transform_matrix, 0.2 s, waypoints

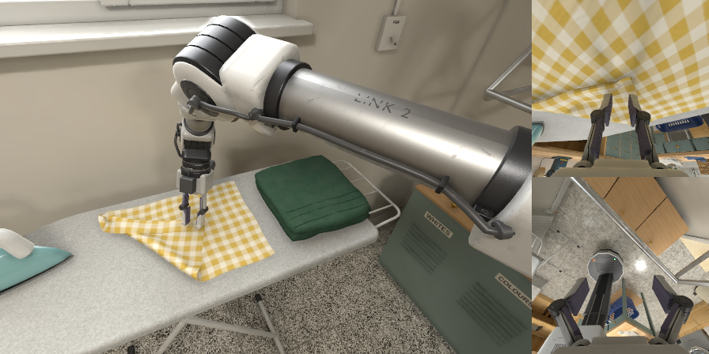R 564 -247 1330, 0 0 -100, 0 -100 0, 96. L 261 766 915, -35 -3 -94, 10 -100 0, 26. Camera -125 451 1461, 72 24 -64, 35 -94 4
right matrix: 1.000 0.000 -0.002 0.564 0.000 -1.000 -0.001 -0.247 -0.002 0.001 -1.000 1.330; gripper: 0.096
left matrix: 0.931 0.098 -0.352 0.261 0.093 -0.995 -0.031 0.766 -0.353 -0.003 -0.936 0.915; gripper: 0.026

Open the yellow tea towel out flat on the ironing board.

right matrix: 1.000 0.000 -0.001 0.564 0.000 -1.000 0.000 -0.247 -0.001 0.000 -1.000 1.330
left matrix: 0.926 0.170 -0.337 0.259 0.160 -0.985 -0.056 0.767 -0.341 -0.003 -0.940 0.902
